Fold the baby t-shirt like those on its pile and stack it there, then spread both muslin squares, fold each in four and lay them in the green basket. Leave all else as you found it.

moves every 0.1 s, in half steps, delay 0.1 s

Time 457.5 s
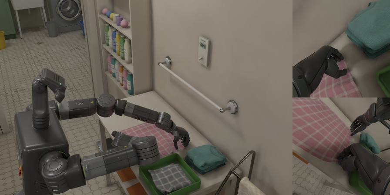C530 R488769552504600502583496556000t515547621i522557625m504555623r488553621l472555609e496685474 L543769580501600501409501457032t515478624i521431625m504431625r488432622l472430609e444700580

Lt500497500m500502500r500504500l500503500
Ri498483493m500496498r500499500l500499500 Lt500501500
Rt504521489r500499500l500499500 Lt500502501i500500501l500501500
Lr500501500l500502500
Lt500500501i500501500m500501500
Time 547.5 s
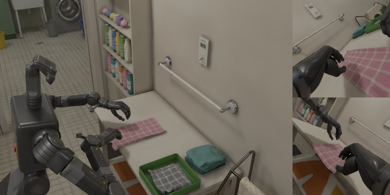C530 R450758584524587544551450570027t515525624i521568625m504567625r488567622l472568609e459749474 L465754631552584487419554521018t515468623i521437625m504434625r488436622l472434609e342739654

R521492527476514517500t500504500i500496500m500496500l500497500 L585498522507510524500t499501502i500502501m500504501
R517494524476514516500t500504500i500495500m500495500r500496500l500496500 L580498519507512524500t499502502i500502501m500504501r500503500l500503500
R516496520481514514500t500504500i500496500 L575500512510514522500i500502500m500505500
R514500519483510511500t499504500i500495500m500496500r500496500l500497500 L574504509512516521500t500494498i500504499m500502499r500503500l500503500
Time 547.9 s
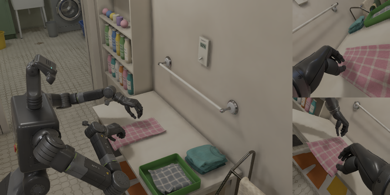C530 R454757589516596524565472571016t516531624i521561625m504561625r488561622l472563609e462746493 L484755636534593487412536533010t515466624i521441625m504439626r488440622l472438609e372735653

R514506519486508509500t499504500 L573510505512516521500t500498500i500502500m500502500
R512510519486510509500t500503499r500496500l500497500 L573514505512516521500t500497499i500501500m500501500r500503500l500503500
R512514519485510511500t501512496i499494498m500496498r500498500 L567516502510516520500t501491497i500504498m500503499
R511516517485510511500t500504500i500495500m500495500r500496500l500496500 L559520500510518519500t500498500i500504500m500504500r500504500l501504500
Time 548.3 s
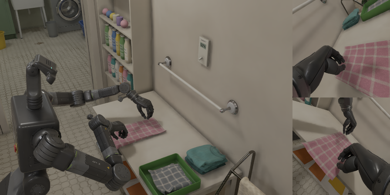C530 R457759593511598514570483569008t515535624i521558625m504558625r488557622l472560609e462745499 L497758637519598491413521544005t515462623i521443625m504441625r488443622l472441609e389730649

R510516512486510509500t500500501r500495500l501495500 L543520499512518519500i500502501m500504500r500505500l501505500
R507514508488508508500t500498502i500497501m500496501r500495500l501495500 L529518498512516519500t499502502i500502501m500504500r500505500l500505500
R503514505493504505500t500502501i500497500m500496500l500496500 L513516499508510512500t500499501i500504500m500505500l500503500
R500514500498502502500i500497500l500498500 L502516498t500497500
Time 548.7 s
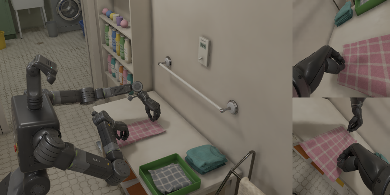C530 R458763595504600504575494566000t515538624i521553626m504552626r488552622l473554609e461744506 L505763637505600496417506556000t515460624i521447625m504446625r487448622l472446609e408720638

R498514498t500505500r500499500 L496518499t500496499i500503499m500501500
R498512498t500507497i500495498m500498499e503500495 L498514500t501486495i499508497m500503498
R500508498500500500500t501515494i499491496m500497498 L498508500t502483493i499510496m500503498
Rt502517493i499490496m501496498 Lt501493498i500505499m500501500
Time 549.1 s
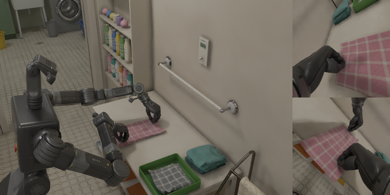C530 R458766595504600503575495566000t515542624i521551625m504549625r488551622l472553609e461745506 L505766637505600497418506556000t514456623i521448626m504449624r488449622l472447609e410720636

Rt502510497i499493498m501498499 Lt501498500i500503499m500500501
Rt501502500i499497499m501500500
Rm499500500 L498498498t501497499m500501500
Rt500502499i500498499 Lm500501499
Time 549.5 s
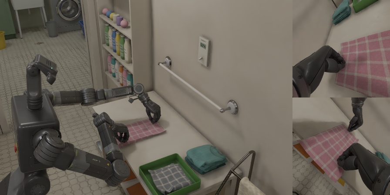C530 R458767595504600503575495566000t514541625i521550625m504550625r488551622l472553609e461745505 L505766638505600497417506556000t514458624i521448626m504449626r488449622l472447609e410720636

Rt501502499
R496496499i501500500
Rm501500500
hold
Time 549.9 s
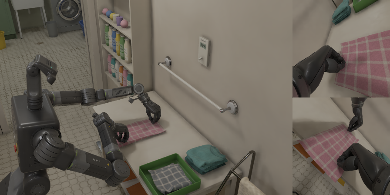C530 R458766595504600503575495566000t514540624i521549625m503550625r488551622l472553609e461745506 L505767637505600497417506556000t514458624i521448626m504449625r488449622l472447609e410720636

R498498498i500501500
hold
hold
Rt500504498
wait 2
R498506498t501504499 L498504498
R498512498i500501500 L498512498
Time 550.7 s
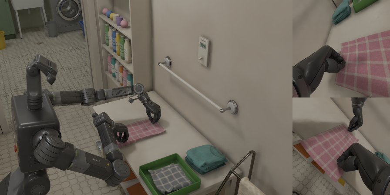C530 R458766595504600503575495566000t514540624i521549625m504550625r488551622l472553609e461745506 L505767637505600497417506556000t514458624i521448626m504449625r488449622l472447609e410720636

R498512498 L498512498
R500506498t501509497i500497499m500496499r500496500l500496500 L498504498r500502500l500501500
R498504498t503521492i499491496m500493498 L498502498t502486495i499509497m501503499r500504500l500504500
Rt505531485i498485493m500491496 L498504498t504475489i498515494m501506497
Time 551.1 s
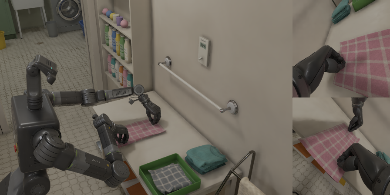C530 R458769595504600503575495566000t514540624i521548625m504549625r487550622l472552609e461746505 L505769637505600497417506556000t514458624i521448626m504449625r487450622l472447609e410720635

R502502498 L500504500t505471485i498518492m501507496
R506502499 L502504500500498500500
R513502497500498500500i498483492 L505504503m500507496
R517502495500496500500 L507504504502496502500t505474486
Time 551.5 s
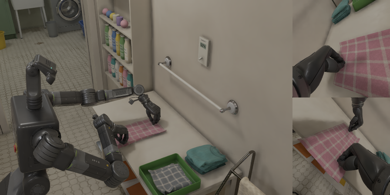C530 R458769595504600503575495566000t512545623i520549625m502547624r488547622l472549609e461746505 L506769638505600497417506556000t514454623i520449626m505450625r488453622l472451609e411720635

R522500492500496500500 L509504504502494502500
R527500489500494500500t506526487 L509504506502494500500
R531500488500492500500 L511504506500494500500
R533500487500492500500 L511504506500492500500
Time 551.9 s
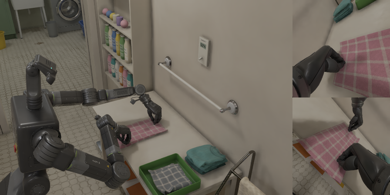C530 R463769594504600504572495569000t513546622i522548625m502547624r488547622l472549609e463744501 L508769639505600497415506553000t513454623i521449626m504450625r488453622l472451609e414717632

R536500485500492500500t506526487 L511504506502490500500
R538500483500490500500 L511504508502488500500
R542500482500488500500i497483492m502492497 L511504508502488500500
R545502481500488500500t506526487 L509504508500488500500
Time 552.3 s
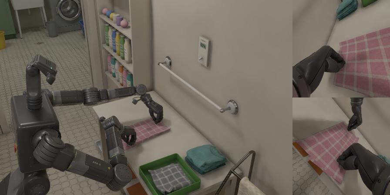C530 R470769591504600504568495574000t513547623i522548625m502547624r488547622l472549609e466742495 L511769640505600497412506547000t513454623i521449626m504450625r488453622l472451609e416715630

R545502481500488500500m503492496 L507504508500486500500
R543502480500486500500t506527486 L502502509500486500500
R545502479500486500500 L498502508502484500500
R545502479500484500500 L496504507502484500500
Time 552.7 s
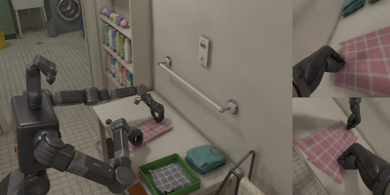C530 R479769588503600504560495580000t515545623i522550626m507546625r488547622l472549609e468739488 L512769642505600497408506538000t513454623i521449626m504450625r488453622l472451609e415716631

R543502478500484500500 L492504507502482500500
R541502478500484500500e513478468 L487504503500482500500
R539502479500482500500 L481504504500482500500
R539502479500482500500 L475504501500482500500
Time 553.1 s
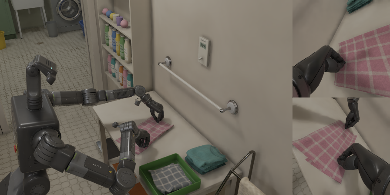C530 R487769584503600504552495585000t515545623i522550626m507546625r488547622l472549609e470736484 L512769643506600499404506528000t513454623i521449626m504450625r488453622l472451609e411720635

R535502481500482500500 L471504500500482502500
R530502482500482500500 L470504498500482502500e461514533
R519502488 L478504497e475506521
hold
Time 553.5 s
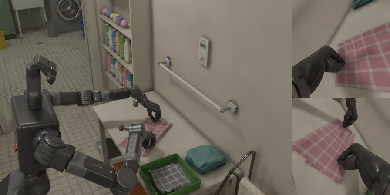C530 R494769581502600505541495591000t515545623i522550626m507546625r488547622l472549609e472733479 L507769643506600499401506516000t513453623i521449626m504450625r488453622l472451609e404724641

L494504499
hold
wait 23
R508502493500492502500 L480504498500492500500
R517502489500484502500 L462504494500484500500
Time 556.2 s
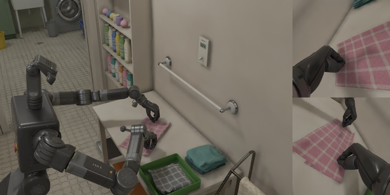C530 R495769580502600505539495592000t515545623i522550626m507546625r488547622l472549609e472732479 L506769643506600499401506514000t513453623i521449626m504450625r488453622l472451609e401725643

R519502488500480500500 L450502494500480500500
R515502489500480500500 L449504491500480502500
R510502490500482500500 L445504491500480502500
R508502491500482500500 L441504488500482502500
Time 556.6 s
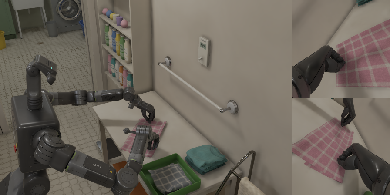C530 R499769578501600505526495596000t515545623i522550626m507547625r488547622l472549609e473730477 L497769641506600500400506500000t513453623i521449626m504450625r488453622l472451609e390728649

R503502495500482500500 L437504487500482502500
R499502496500482500500 L437504487500482502500
R494502499500482500500 L435504487500482502500
R492502500500482500500 L433504486500482502500
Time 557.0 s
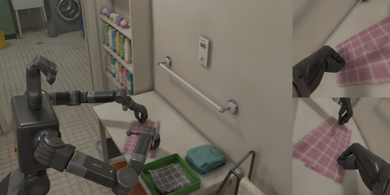C530 R499769577501600505514494599000t515545623i522550626m507547625r488547622l472549609e473730477 L485769639506600501401506487000t513453623i521449626m504450625r488453622l472451609e380731653

R487502503500482500500 L433504486500482502500
R485502505500482500500 L433504486500484502500
R482502507500484500500 L436504485500484502500e456500513
R482502507500486502500 L438504485500486502500
